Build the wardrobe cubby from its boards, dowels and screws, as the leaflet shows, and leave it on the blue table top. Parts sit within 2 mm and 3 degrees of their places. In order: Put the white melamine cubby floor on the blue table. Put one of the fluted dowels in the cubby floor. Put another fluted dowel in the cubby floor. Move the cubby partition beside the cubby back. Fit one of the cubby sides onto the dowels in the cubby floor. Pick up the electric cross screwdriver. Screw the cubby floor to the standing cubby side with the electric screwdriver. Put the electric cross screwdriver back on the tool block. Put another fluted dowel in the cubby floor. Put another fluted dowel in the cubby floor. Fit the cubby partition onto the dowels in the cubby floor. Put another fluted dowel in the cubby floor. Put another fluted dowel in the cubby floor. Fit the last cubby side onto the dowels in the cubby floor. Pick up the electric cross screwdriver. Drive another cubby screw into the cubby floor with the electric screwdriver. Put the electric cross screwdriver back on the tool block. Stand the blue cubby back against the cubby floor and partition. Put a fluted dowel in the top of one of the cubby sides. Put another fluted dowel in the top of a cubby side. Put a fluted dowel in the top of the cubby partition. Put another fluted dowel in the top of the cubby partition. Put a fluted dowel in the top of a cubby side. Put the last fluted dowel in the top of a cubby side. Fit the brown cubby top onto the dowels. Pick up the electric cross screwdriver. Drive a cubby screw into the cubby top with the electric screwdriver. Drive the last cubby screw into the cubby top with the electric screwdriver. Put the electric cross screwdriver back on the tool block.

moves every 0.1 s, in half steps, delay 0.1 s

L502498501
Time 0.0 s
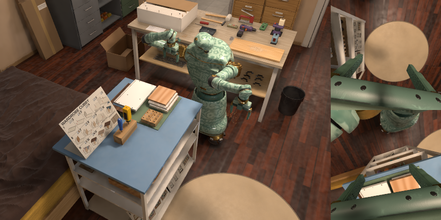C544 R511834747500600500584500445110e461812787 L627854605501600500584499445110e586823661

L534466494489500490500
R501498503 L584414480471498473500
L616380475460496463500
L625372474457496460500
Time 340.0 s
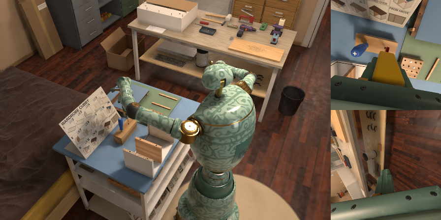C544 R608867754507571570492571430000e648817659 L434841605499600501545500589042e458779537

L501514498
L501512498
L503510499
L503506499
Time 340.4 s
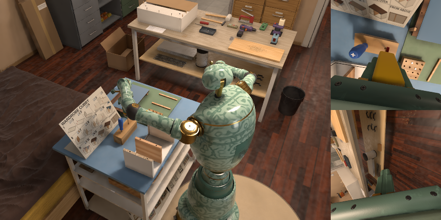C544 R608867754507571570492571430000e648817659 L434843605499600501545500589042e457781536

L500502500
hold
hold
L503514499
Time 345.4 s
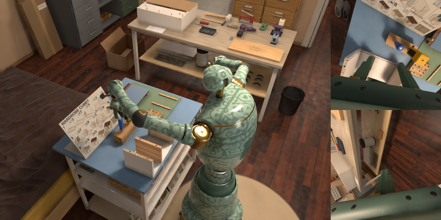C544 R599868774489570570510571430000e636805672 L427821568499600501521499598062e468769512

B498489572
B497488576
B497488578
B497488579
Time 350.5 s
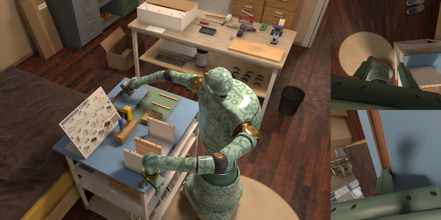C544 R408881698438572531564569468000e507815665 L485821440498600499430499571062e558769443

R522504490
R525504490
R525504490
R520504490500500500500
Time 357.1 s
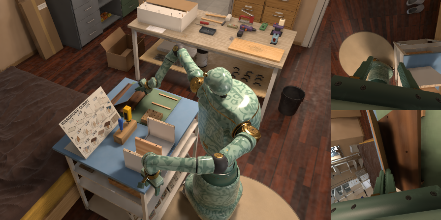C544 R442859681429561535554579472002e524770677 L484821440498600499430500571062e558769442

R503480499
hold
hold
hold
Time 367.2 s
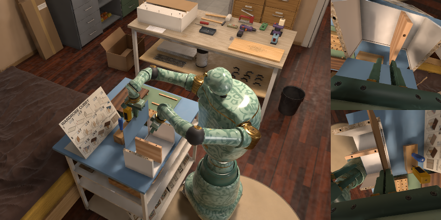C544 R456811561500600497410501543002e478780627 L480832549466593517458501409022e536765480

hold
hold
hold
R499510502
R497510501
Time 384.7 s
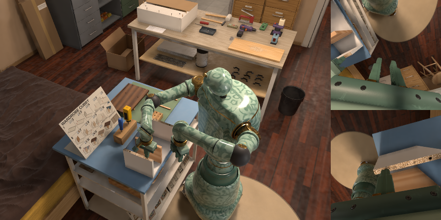C544 R474841511500600498412501547000e480800583 L518809479499600500544500410022e578749439

R465466583500508500500
R454478609501508498500
R450486620501508498522
R451490623501510498500e495494610
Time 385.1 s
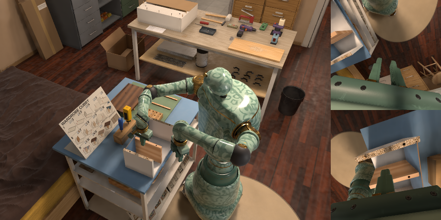C544 R466835529500600498415501552000e476797597 L518809479499600500544500410022e578749439

R451490623501510498500e503494607
R451492623501510498500e510492602
R455496625504510497500
R467508628503510499500
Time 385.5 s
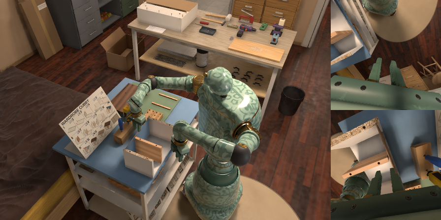C544 R455832556500600497419502558022e477797622 L518809479499600500544500410022e578749439

R483526627501510498500
R503546621501510498500
R522562614501510498500
R531570609501510498500
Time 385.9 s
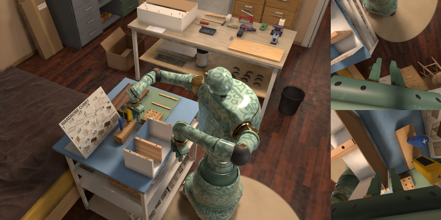C544 R454839583501600497423502564022e485799644 L518809479499600500544500410022e578749439

R534572606501510498500
R537572606501510498500
R538572604501510498500
R538572604500508500500
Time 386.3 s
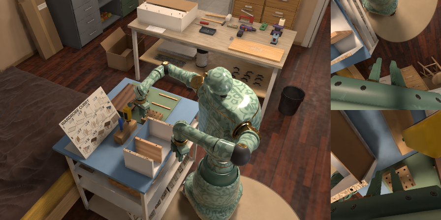C544 R463857609501600498429503571022e505797668 L518809479499600500544500410022e578749439

R536572603500508500500
R532574588501508498500
R523570568500506500500
R513544539
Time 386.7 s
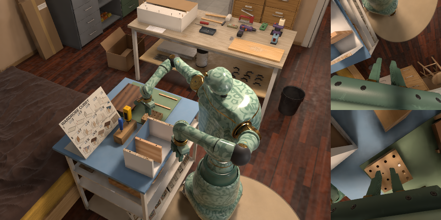C544 R469871627502600498433503574022e514791675 L518809479499600500544500410022e578749439

R506516511
hold
hold
R498516499
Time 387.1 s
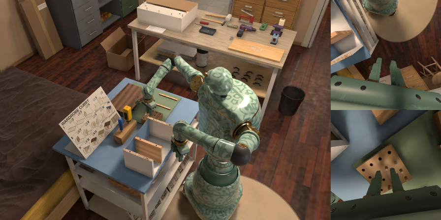C544 R470875630501600498434502575022e516789676 L518809479499600500544500410022e578749439

R499530497
R501532498
R500526500
R500516500
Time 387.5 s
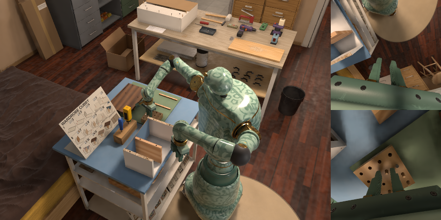C544 R469880630501600498434503575022e515792675 L518809479499600500544500410022e578749439

hold
hold
R500500500500500500478
hold
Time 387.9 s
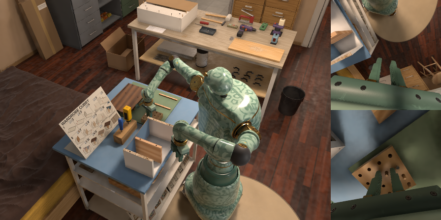C544 R469881630501600498434502575019e514792675 L518809479499600500544500410022e578749439

hold
hold
hold
hold
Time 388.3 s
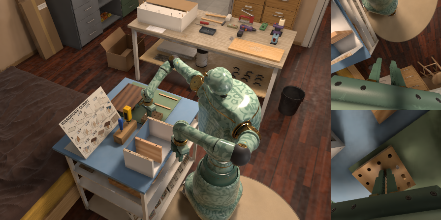C544 R469881630501600498434502575006e514792675 L518809479499600500544500410022e578749439

hold
R502492501
R502478501
R500464500
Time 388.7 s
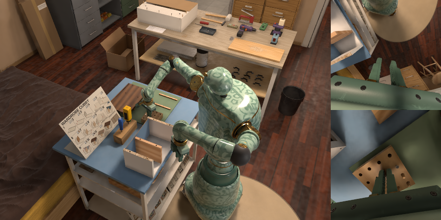C544 R469879630501600498434502575006e514792675 L518809479499600500544500410022e578749439

R500452500
R500422500
R499392497501502498500
R499380493e522478510
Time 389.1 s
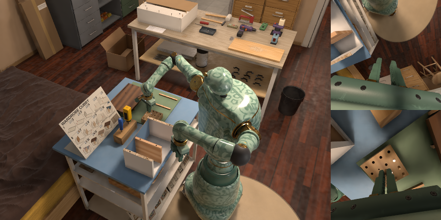C544 R469864630501600498434502575006e518787677 L518809479499600500544500410022e578749439

R496384480501498498500
R488410446500494500500
R481440409500492500500
R476470387500490500500
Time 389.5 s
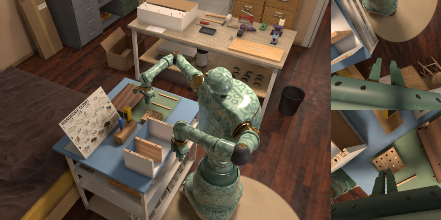C544 R468841621501600498432502573006e518786677 L518809479499600500544500410022e578749439

R475492378500488500500
R477502374500488500500
R475504374499488502500
R477504374500490504500
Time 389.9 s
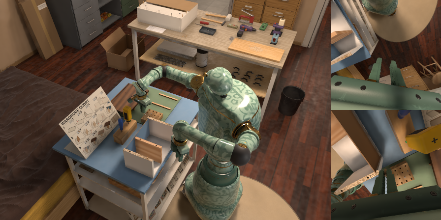C544 R461838591502600498425502566006e492803654 L518809479499600500544500410022e578749439

R477502374501490503500
R476502376499488502500
R476502376498488504500
R476504376498488504500
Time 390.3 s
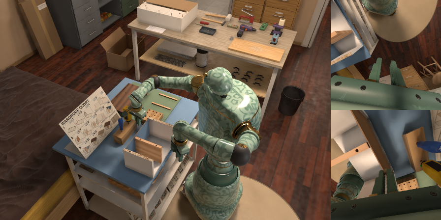C544 R455838564501600499419501559006e480806629 L518809479499600500544500410022e578749439

R476504376499488502500
R476502376499488502500
R478504377498488504500
R480510391498490504500
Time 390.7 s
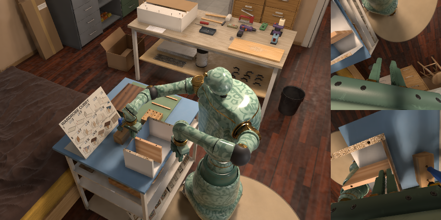C544 R449838537501600500414501551006e477806600 L518809479499600500544500410022e578749439

R484516411498492504500
R491512449
R496506485
R497504501497500501500
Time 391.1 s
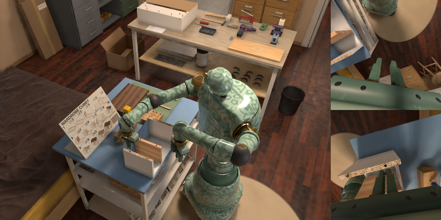C544 R447840524500600499412500548006e480806586 L518809479499600500544500410022e578749439

R499504502
hold
R500504500
R499514497
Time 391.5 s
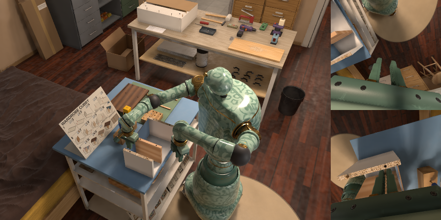C544 R447841524500600498412500548006e480806587 L518809479499600500544500410022e578749439

R501522494
R501520494
R499512497
R500510500
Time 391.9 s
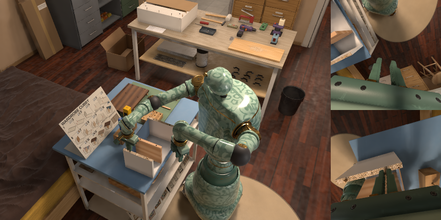C544 R447844523500600499412500548006e481808585 L518809479499600500544500410022e578749439

R502510501
R502510501
R500510500
hold
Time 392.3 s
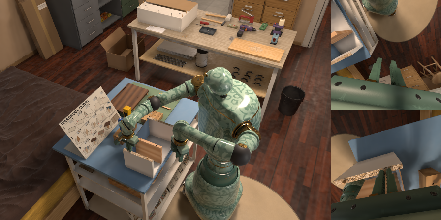C544 R447845523499600498412500548006e481809586 L518809479499600500544500410022e578749439

hold
hold
R502512501
R501516503498500499500
R501512503
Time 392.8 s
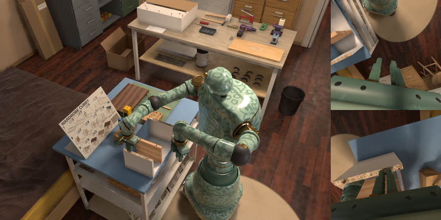C544 R446846523499600498412500548006e481809585 L518809479499600500544500410022e578749439

R501504503500500500510
R502504501500500500507
R500498500500500500500
R500482500
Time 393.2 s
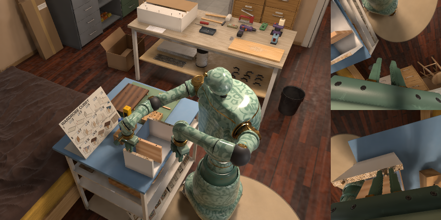C544 R446846523500600498412501548013e481810586 L518809479499600500544500410022e578749439

R500470500
R502480501
R502494501
hold
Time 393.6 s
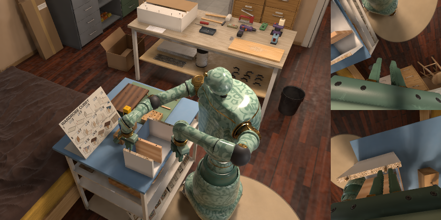C544 R446842523500600498412501548013e480807586 L518809479499600500544500410022e578749439

R500502500500500500487
hold
hold
hold
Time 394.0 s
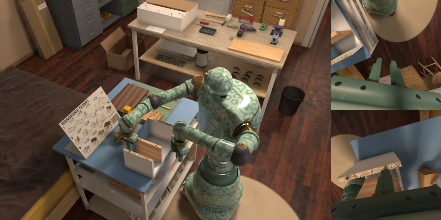C544 R446842523500600498412501548000e480807586 L518809479499600500544500410022e578749439

R500504500
R500512500
R502518501
R502522501
R502528501
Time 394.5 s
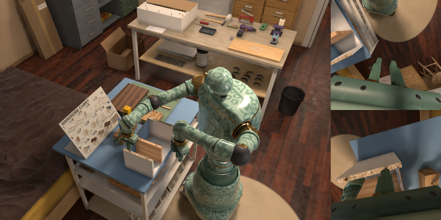C544 R446843523499600498412501548000e481808586 L518809479499600500544500410022e578749439

R502536501
R502540501
R502538501
R502538501
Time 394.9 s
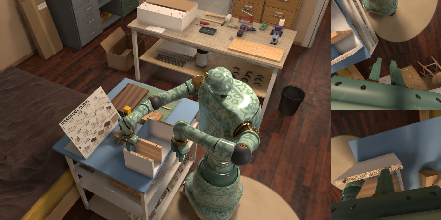C544 R446845523498600497412500548000e481809586 L518809479499600500544500410022e578749439

R502540501
R502540501
hold
hold
R502540501
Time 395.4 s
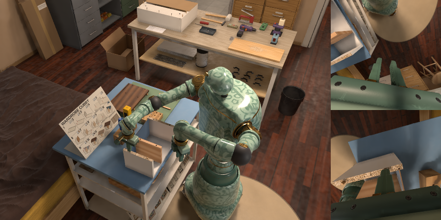C544 R446846523498600497412500548000e481810586 L518809479499600500544500410022e578749439

hold
R502542501
R502544501
hold
R499544502
hold
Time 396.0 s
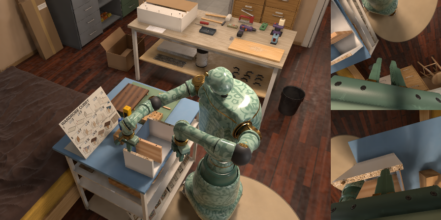C544 R446846523498600497412500548000e481810586 L519808479499600500544500410022e578749439

R501544503
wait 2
R500516500
R499490502
R500472500
